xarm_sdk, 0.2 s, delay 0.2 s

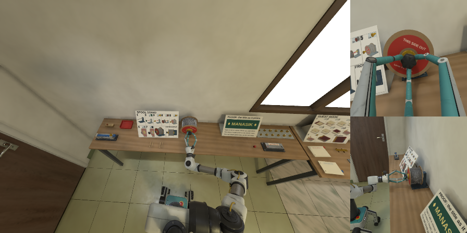R 642 -52 895, 100 8 0, 6 -71 -70, 38, tips 0 -25 198, 22 13 199, -22 14 199. Base. Camera 68 4 1906, 60 9 -79, 14 -99 0
arm.set_servo_cartesian([641.7, -52.5, 895.4, -90.0, -45.8, -85.2])
arm.set_gripper_position(185)
arm.move_thumb(0.0, -25.1, 198.2)
arm.move_index(21.8, 12.9, 198.8)
arm.move_middle(-21.9, 13.8, 199.0)
base.move(0.0, 0.0, 0.0)

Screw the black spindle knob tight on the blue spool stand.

arm.set_servo_cartesian([640.5, -52.7, 896.2, -90.2, 12.5, -85.2])
arm.set_gripper_position(113)
arm.move_thumb(0.0, 1.2, 189.7)
arm.move_index(-11.3, -6.2, 185.1)
arm.move_middle(11.4, -6.5, 184.4)
